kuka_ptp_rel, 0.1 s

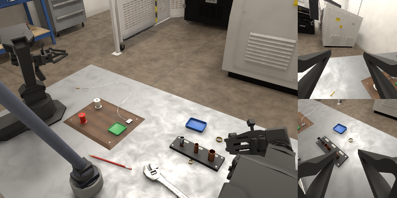R joints 11 -16 138 62 37 93, 368 -302 137, 42 61 -67, 80 -59 -4, 43. L joints -83 -31 159 77 96 61, 267 534 209, 94 -33 -11, -31 -93 18, 66. Camera -173 -497 679, 55 59 -58, 71 -71 -5

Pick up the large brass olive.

R: PTP_REL {A1 2.45, A2 5.41, A3 -5.16, A4 -3.70, A5 -0.16, A6 2.77}
R: GRIP(40.1)
